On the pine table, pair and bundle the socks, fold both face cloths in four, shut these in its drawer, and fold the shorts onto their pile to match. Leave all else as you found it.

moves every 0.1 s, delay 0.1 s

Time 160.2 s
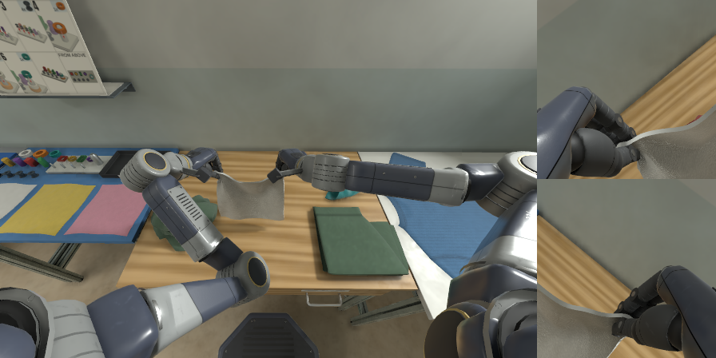C549 R509610351480596521476474593000t518544625i523557627m508551627r487547622l472549610e603559298 L460609351520596521475526407000t515459625i522449626m503451626r487453622l472451609e486613277 E500549

hold
hold
hold
hold
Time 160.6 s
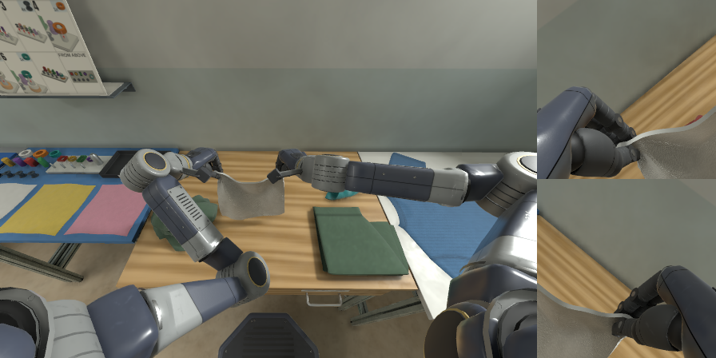C549 R509610351480596521476474594000t518544625i523557627m508551627r487547622l472549610e603559298 L460609351520596521475526407000t515459625i522449626m503451626r487453622l472451609e486613277 E500549

hold
hold
hold
hold
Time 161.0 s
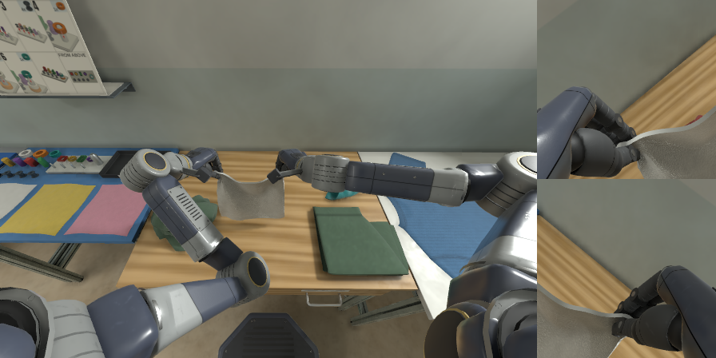C549 R509610351480596521476474593000t518544625i523557627m508551627r487547622l472549610e603559298 L460609351520596521475526407000t515459625i522449626m503451626r487453622l472451609e486613277 E500549

hold
hold
hold
hold
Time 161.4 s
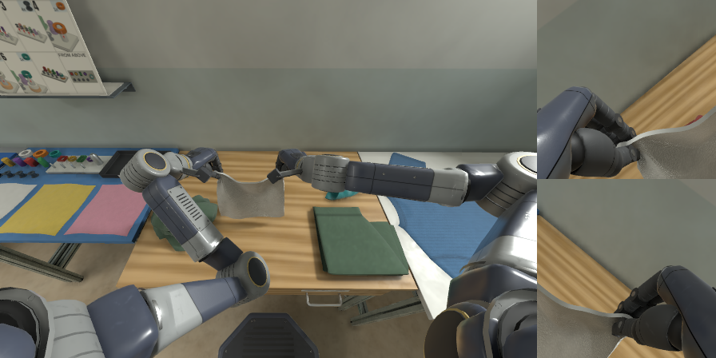C549 R509610351480596521476474593000t518544625i523557627m508551627r487547622l472549610e603559298 L460609351520596521475526407000t515459625i522449626m503451626r487453622l472451609e486613277 E500549

hold
hold
hold
hold
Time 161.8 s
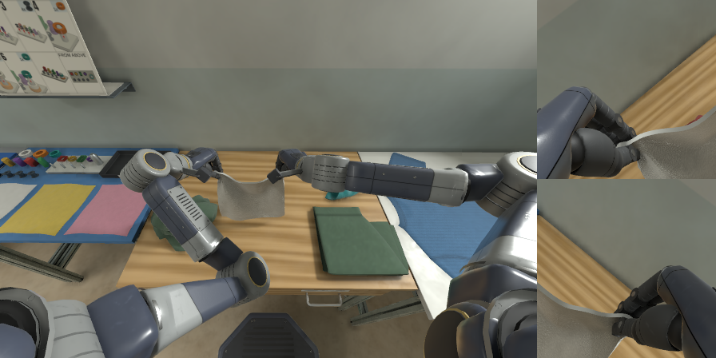C549 R509610351480596521476474593000t518544625i523557627m508551627r487547622l472549610e603559298 L460609351520596521475526407000t515459625i522449626m503451626r487453622l472451609e486613277 E500549

hold
hold
hold
hold
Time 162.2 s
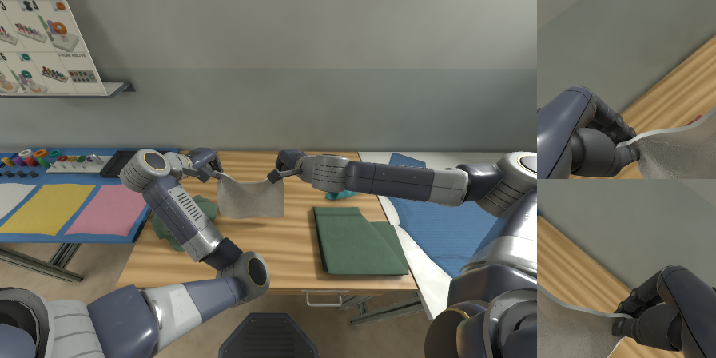C549 R509610351480596521476474593000t518544625i523557627m508551627r487547622l472549610e603559298 L460609351520596521475526407000t515459625i522449626m503451626r487453622l472451609e486613277 E500549

hold
hold
hold
hold
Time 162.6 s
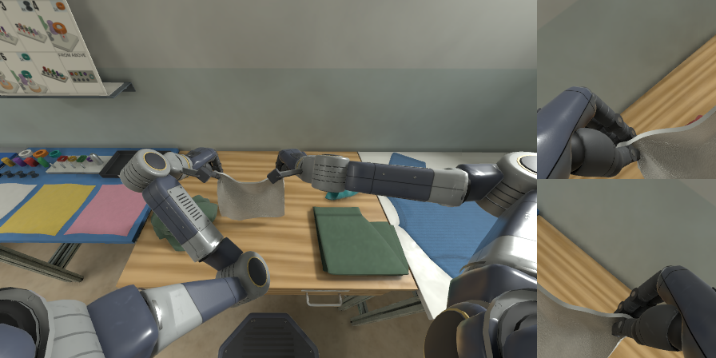C549 R509610351480596521476474593000t518544625i523557627m508551627r487547622l472549610e603559298 L460609351520596521475526407000t515459625i522449626m503451626r487453622l472451609e486613277 E500549

hold
hold
hold
hold
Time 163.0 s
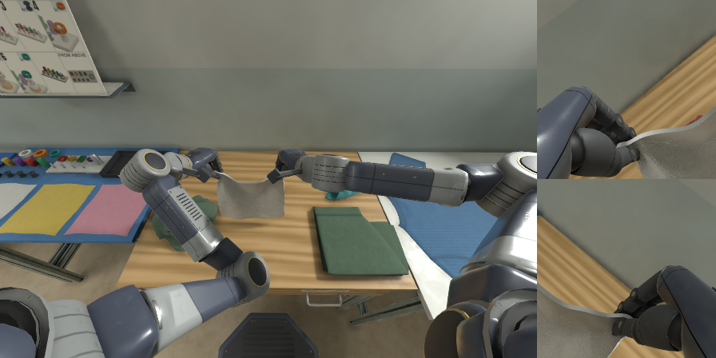C549 R509610351480596521476474593000t518544625i523557627m508551627r487547622l472549610e603559298 L460609351520596521475526407000t515459625i522449626m503451626r487453622l472451609e486613277 E500549

hold
hold
hold
hold
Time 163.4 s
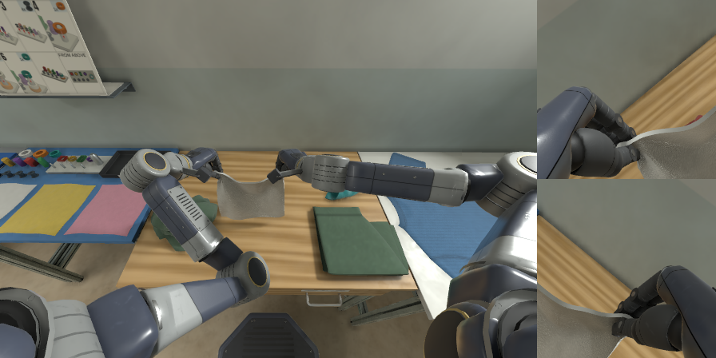C549 R509610351480596521476474593000t518544625i523557627m508551627r487547622l472549610e603559298 L460609351520596521475526407000t515459625i522449626m503451626r487453622l472451609e486613277 E500549

hold
hold
hold
hold
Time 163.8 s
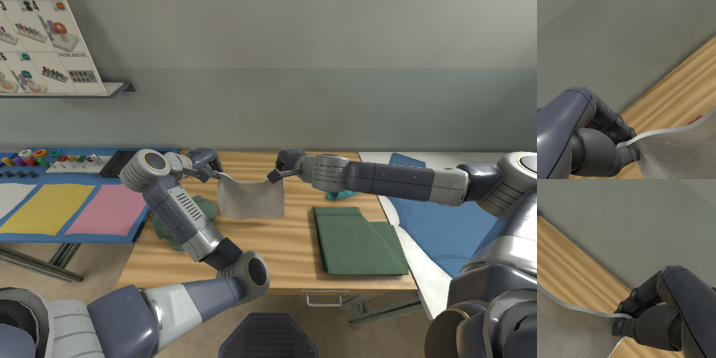C549 R509610351480596521476474593000t518544625i523557627m508551627r487547622l472549610e603559298 L460609351520596521475526407000t515459625i522449626m503451626r487453622l472451609e486613277 E500549

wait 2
R499500502e498496502 L498500501
R499501504 L497501504
R498501507 L494502507
R497503508 L492503508
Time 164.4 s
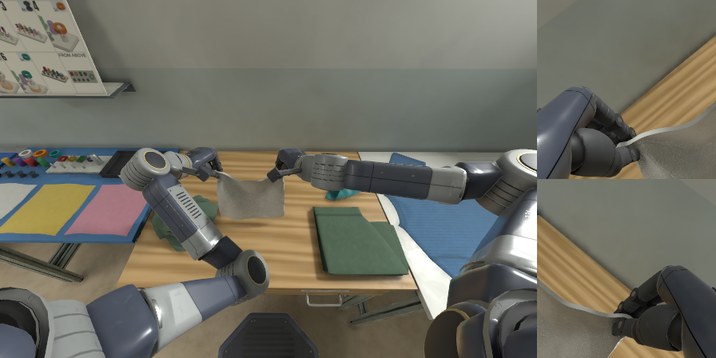C549 R509610353480596521476474594000t518544625i523557627m508551627r487547622l472549610e603558298 L459610353520596521475526407000t515459625i522449626m503451626r487453622l472451609e486612278 E500549

R497504507 L492504508
R498504506 L493504507
R498504505 L493504504
R498505503 L494505502
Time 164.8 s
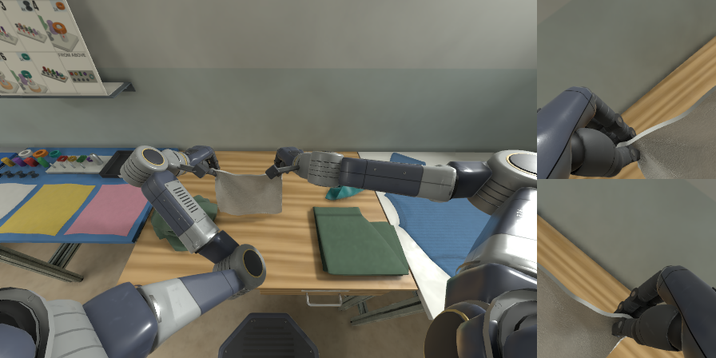C549 R508612356480596521476474594000t518544625i523557627m508551627r487547622l472549610e601560299 L456612356520596521475526407000t515459625i522449626m503451626r487453622l472451609e484612280 E500549

R498506501 L495506501500500500500
R498506500 L497506500
R499506498 L498506498
R500506495 L499507495
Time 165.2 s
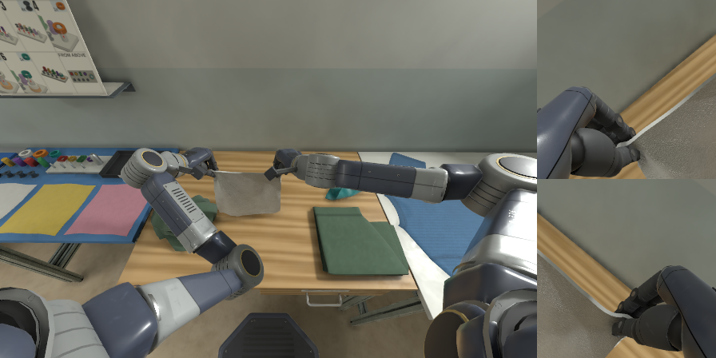C549 R508615357480596521476474593000t518544625i523557627m508551627r487547622l472549610e600562300 L454614357520596521475526407000t515459625i522449626m503451626r487453622l472451609e483612280 E500549

R500507491 L499508491
R500508488e502506498 L499508489
R500509486e502504498 L499509487
R500510486e503508497 L500509485
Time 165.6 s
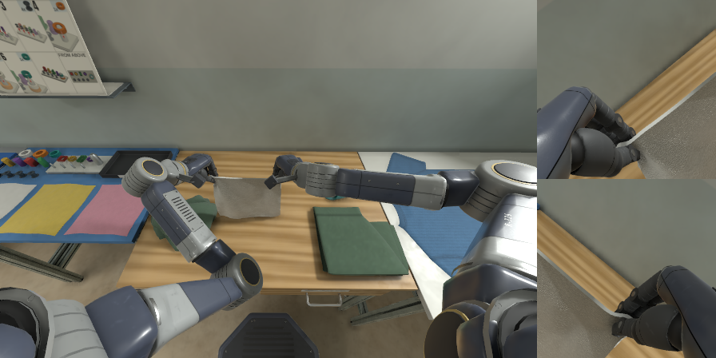C549 R508619353480596521476474593000t518544625i523557627m508551627r487547622l472549610e601565299 L454618354520596521475526407000t515459625i522449626m503451626r487453622l472451609e482615276 E500549

R500510485 L500510485
R500510485 L499510485
R499510486 L499510485e499506486
R499511486499500499500 L500511486499500500500
